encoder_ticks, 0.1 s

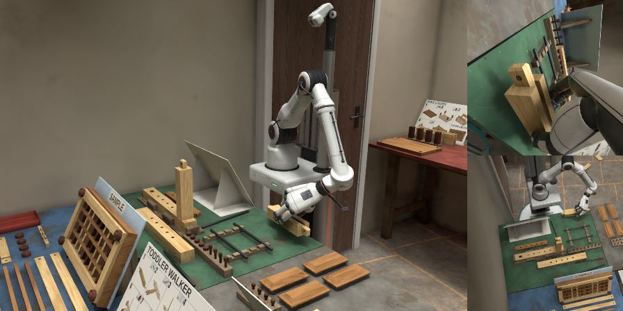R joints -79 37 112 -69 87 73, 277 317 828, -4 -66 -75, 100 -7 0, 49, tips 22 31 176, 34 101 178, 9 101 178, -14 58 85, -30 57 77. Torso joints 523. Base. Camera 1351 1583 1595, -52 -81 -29, -84 54 0
1150,2468,3327,1258,3041,2878,49,22,31,176,34,101,178,9,101,178,-14,58,85,-30,57,77,523,0,0,2048

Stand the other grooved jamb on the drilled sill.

1169,2422,3335,1230,3112,2862,35,25,72,163,32,79,172,8,80,171,-15,59,81,-30,58,74,524,0,0,2048
